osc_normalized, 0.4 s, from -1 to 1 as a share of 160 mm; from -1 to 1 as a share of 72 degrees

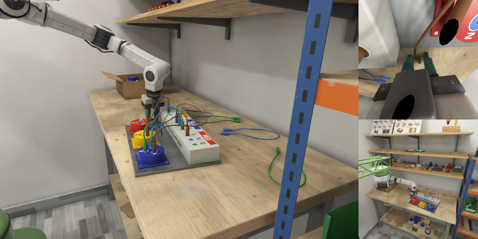R 813 24 15, -6 23 -97, -98 -20 1, 30. Base. Camera 647 -1038 387, 26 91 -33, 96 -27 -1

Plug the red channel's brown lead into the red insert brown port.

[0.000, 0.000, 0.000, 0.000, 0.000, 0.000, 1.00, 0.000, 0.000, 0.000]
